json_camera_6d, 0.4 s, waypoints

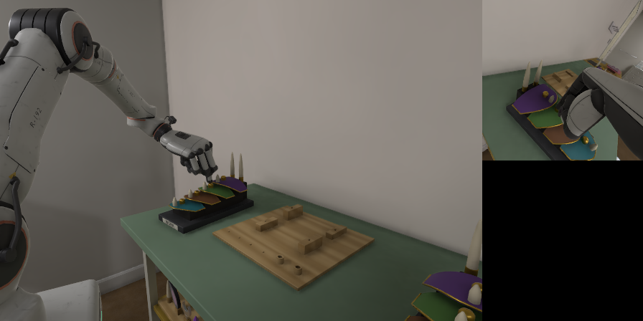R -110 60 932, 31 89 33, 88 -13 -46, 0, tips 30 63 114, 25 68 177, 9 62 106, -15 57 94, -31 55 85. Camera 379, -1 -98 -22
{"arm": {"position": [-0.110, 0.060, 0.932], "rotation": [0.366, -0.428, 0.826, 0.879, -0.133, -0.458], "gripper": 0.000, "thumb": [0.030, 0.063, 0.114], "index": [0.025, 0.068, 0.177], "middle": [0.009, 0.062, 0.106], "ring": [-0.015, 0.057, 0.094], "little": [-0.031, 0.055, 0.085]}}

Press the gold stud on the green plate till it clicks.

{"arm": {"position": [-0.109, 0.063, 0.930], "rotation": [0.373, -0.403, 0.835, 0.882, -0.123, -0.454], "gripper": 0.000, "thumb": [0.030, 0.063, 0.114], "index": [0.024, 0.068, 0.177], "middle": [0.009, 0.061, 0.106], "ring": [-0.015, 0.057, 0.094], "little": [-0.031, 0.055, 0.084]}}
